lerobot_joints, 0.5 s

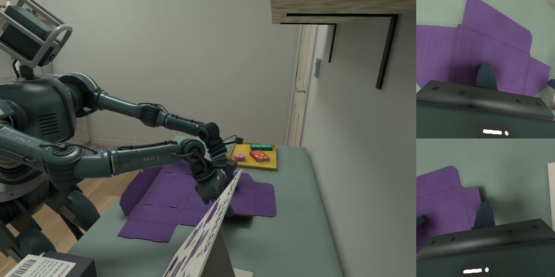R joints 81 13 -77 45 61 -65 33, 724 -137 50, 51 3 -86, 2 -100 -3, 0. L joints 73 9 -67 44 61 -56 39, 720 71 18, 52 -25 -82, 3 -95 31, 0. Torso joints 315. Base. Camera 789 -811 523, -18 92 -35, 98 19 2
{"right_j1.pos": 80.5, "right_j2.pos": 13.3, "right_j3.pos": -76.6, "right_j4.pos": 45.4, "right_j5.pos": 60.6, "right_j6.pos": -64.5, "right_j7.pos": 33.5, "right_grip.pos": 0, "left_j1.pos": 73.2, "left_j2.pos": 9.5, "left_j3.pos": -67.2, "left_j4.pos": 44.0, "left_j5.pos": 60.7, "left_j6.pos": -56.5, "left_j7.pos": 38.7, "left_grip.pos": 0, "t1.pos": 314.8, "forward.pos": 0.0, "left.pos": 0.0, "turn_left.pos": 0.0}

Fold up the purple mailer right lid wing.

{"right_j1.pos": 76.7, "right_j2.pos": 11.9, "right_j3.pos": -67.6, "right_j4.pos": 43.6, "right_j5.pos": 69.3, "right_j6.pos": -58.2, "right_j7.pos": 31.2, "right_grip.pos": 1, "left_j1.pos": 72.6, "left_j2.pos": 7.8, "left_j3.pos": -67.3, "left_j4.pos": 40.4, "left_j5.pos": 61.4, "left_j6.pos": -55.5, "left_j7.pos": 36.8, "left_grip.pos": 1, "t1.pos": 313.8, "forward.pos": 0.0, "left.pos": 0.2, "turn_left.pos": 0.1}
